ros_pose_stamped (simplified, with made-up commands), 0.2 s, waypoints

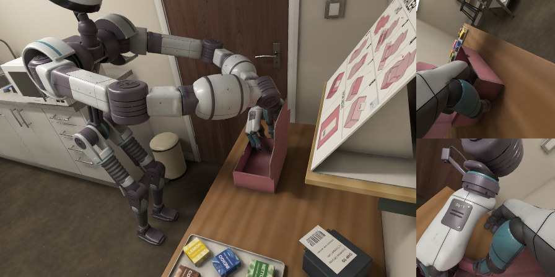R 866 75 943, 10 0 -99, 8 100 1, 76, tips 21 10 153, 30 106 155, 6 106 155. L 824 41 870, 44 1 -90, 13 99 7, 3, tips 22 -56 151, 30 -80 153, 5 -77 153. Base. Camera 1068 -832 1576, -42 70 -58, 90 40 -16
right_pose: {position: {x: 0.8662, y: 0.0752, z: 0.9426}, orientation: {x: 0.038, y: 0.998, z: 0.002, w: 0.051}}
right_gripper: {position: 0.0759}
right_thumb: {thumb_x: 0.0214, thumb_y: 0.0096, thumb_z: 0.1530}
right_index: {index_x: 0.0296, index_y: 0.1056, index_z: 0.1545}
right_middle: {middle_x: 0.0059, middle_y: 0.1062, middle_z: 0.1547}
left_pose: {position: {x: 0.8240, y: 0.0413, z: 0.8699}, orientation: {x: 0.072, y: 0.971, z: 0.020, w: 0.227}}
left_gripper: {position: 0.0026}
left_thumb: {thumb_x: 0.0225, thumb_y: -0.0556, thumb_z: 0.1513}
left_index: {index_x: 0.0299, index_y: -0.0804, index_z: 0.1533}
left_middle: {middle_x: 0.0055, middle_y: -0.0769, middle_z: 0.1528}
base: {forward: 0.0000, left: 0.0000, turn_left: 0.000}

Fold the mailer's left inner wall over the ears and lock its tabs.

right_pose: {position: {x: 0.8651, y: 0.0772, z: 0.9326}, orientation: {x: 0.003, y: 0.999, z: 0.000, w: 0.048}}
right_gripper: {position: 0.0761}
right_thumb: {thumb_x: 0.0218, thumb_y: 0.0094, thumb_z: 0.1530}
right_index: {index_x: 0.0296, index_y: 0.1058, index_z: 0.1545}
left_pose: {position: {x: 0.8243, y: 0.0419, z: 0.8678}, orientation: {x: 0.071, y: 0.971, z: 0.021, w: 0.227}}
left_gripper: {position: 0.0000}
left_thumb: {thumb_x: 0.0225, thumb_y: -0.0816, thumb_z: 0.1393}
left_index: {index_x: 0.0299, index_y: -0.0647, index_z: 0.1483}
left_middle: {middle_x: 0.0065, middle_y: -0.0619, middle_z: 0.1458}
base: {forward: -0.0001, left: 0.0000, turn_left: 0.000}
